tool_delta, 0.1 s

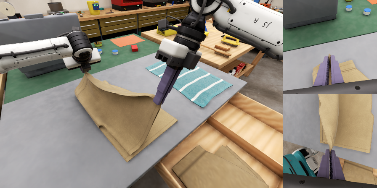R 55 269 263, -32 92 -24, 74 40 55, 4. L -286 327 532, -37 71 60, 85 0 53, 7. Base. Head 6 43. Camera 1324, 0 68 73, 100 0 0

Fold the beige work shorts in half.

R499540516509500501496 L489523516502499498498 B500500500 E500500
